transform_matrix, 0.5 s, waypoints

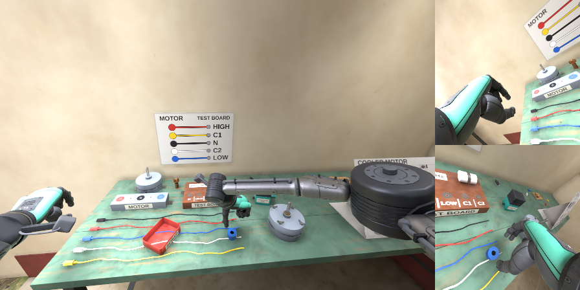R 557 -109 909, -1 0 -100, 62 -78 -1, 56, tips 15 11 124, 24 82 126, 6 82 126, -10 41 66, -22 39 60. L 516 378 1030, 55 14 -82, -80 -21 -57, 9, tips 15 -29 125, 15 -63 125, 6 -44 74, -10 -40 66, -21 -39 60. Base. Camera 137 -8 1367, 92 -9 -37, -9 -100 1
right matrix: 0.781 0.624 -0.005 0.557 0.624 -0.781 0.005 -0.109 -0.001 -0.007 -1.000 0.909; gripper: 0.056; thumb: 0.015 0.011 0.124; index: 0.024 0.082 0.126; middle: 0.006 0.082 0.126; ring: -0.010 0.041 0.066; little: -0.022 0.039 0.060
left matrix: 0.256 -0.795 0.549 0.516 -0.967 -0.212 0.143 0.378 0.003 -0.568 -0.823 1.030; gripper: 0.009; thumb: 0.015 -0.029 0.125; index: 0.015 -0.063 0.125; middle: 0.006 -0.044 0.074; ring: -0.010 -0.040 0.066; little: -0.021 -0.039 0.060
base: 0.000 0.000 0.000

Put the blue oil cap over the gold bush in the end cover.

right matrix: 0.768 0.641 -0.002 0.559 0.641 -0.768 0.001 -0.107 -0.001 -0.002 -1.000 0.847; index: 0.024 0.083 0.126; little: -0.021 0.039 0.060
left matrix: 0.256 -0.795 0.550 0.516 -0.967 -0.212 0.143 0.378 0.003 -0.569 -0.823 1.030; middle: 0.006 -0.043 0.074
